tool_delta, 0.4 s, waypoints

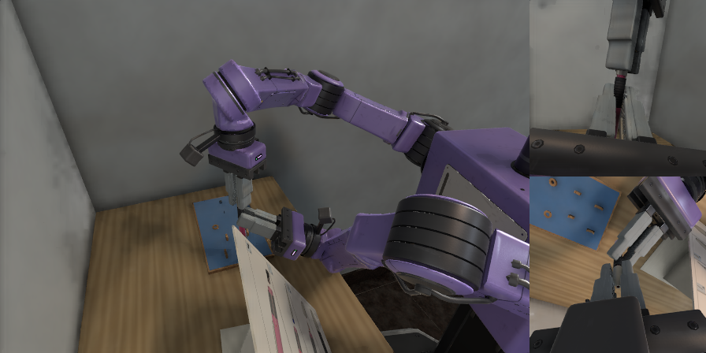R -51 369 478, 0 100 0, 81 0 -59, 12. L -43 414 477, -91 -42 4, 5 0 100, 12. Base. Camera 585, -1 55 83, 100 1 0

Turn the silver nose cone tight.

R500500500500500611488 L500500500500500500488 B500500500
